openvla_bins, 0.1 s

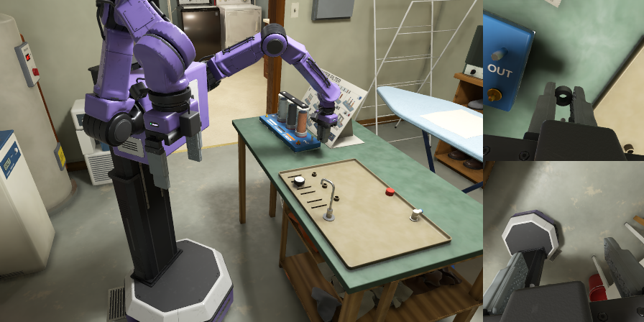R -118 11 603, 1 86 52, -45 46 -76, 94. L 359 -99 1411, 1 86 51, 55 42 -72, 21. Base. Camera 736, -1 -86 -51

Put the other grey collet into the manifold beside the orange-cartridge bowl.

128 128 128 128 128 128 255 125 121 136 128 156 145 0 128 128 128
